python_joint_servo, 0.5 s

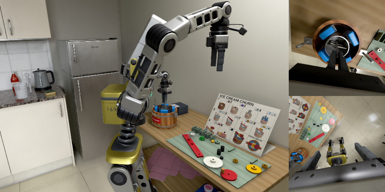R joints 158 11 -130 66 -25 106 -141, 391 -100 575, 0 0 -100, 0 -100 0, 110. L joints 77 127 -89 116 -86 79 33, 163 545 192, 0 -1 -100, 70 -72 0, 9. Torso joints 466. Base. Camera 204 -955 712, -13 95 -30, 99 12 -2
right.servo_j([2.752, 0.193, -2.274, 1.146, -0.434, 1.847, -2.462])
right.gripper.move(0.110)
left.servo_j([1.341, 2.220, -1.545, 2.025, -1.508, 1.371, 0.569])
left.gripper.move(0.009)
torso.move(0.466)
base.move(0.000, 0.000, 0.000)

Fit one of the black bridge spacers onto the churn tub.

left.gripper.move(0.024)
